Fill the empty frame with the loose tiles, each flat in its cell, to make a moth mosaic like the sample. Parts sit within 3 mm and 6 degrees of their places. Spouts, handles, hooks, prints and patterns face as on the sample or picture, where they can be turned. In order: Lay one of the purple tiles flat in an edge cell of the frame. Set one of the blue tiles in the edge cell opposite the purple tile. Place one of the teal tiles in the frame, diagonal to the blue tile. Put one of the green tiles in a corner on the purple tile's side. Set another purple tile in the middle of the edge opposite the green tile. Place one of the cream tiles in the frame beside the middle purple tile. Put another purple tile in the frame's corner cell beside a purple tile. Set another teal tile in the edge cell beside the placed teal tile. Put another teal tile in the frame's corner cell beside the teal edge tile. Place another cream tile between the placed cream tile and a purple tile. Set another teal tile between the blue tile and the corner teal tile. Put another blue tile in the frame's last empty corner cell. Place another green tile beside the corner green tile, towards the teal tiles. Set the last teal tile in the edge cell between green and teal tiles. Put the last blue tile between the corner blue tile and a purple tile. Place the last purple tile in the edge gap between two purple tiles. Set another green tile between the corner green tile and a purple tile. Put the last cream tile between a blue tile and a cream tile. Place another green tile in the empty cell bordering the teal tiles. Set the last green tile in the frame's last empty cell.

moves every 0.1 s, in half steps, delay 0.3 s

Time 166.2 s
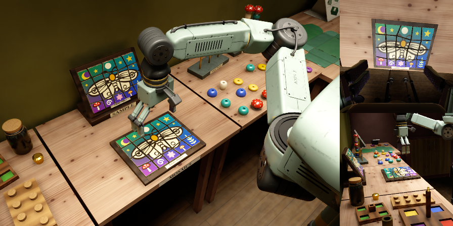C543 R492645396500600500573500569120e577593425

hold
hold
hold
hold
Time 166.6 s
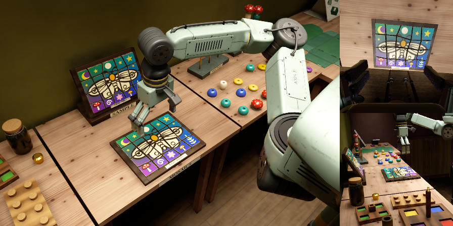C543 R492645396500600500573500569120e577593425

done
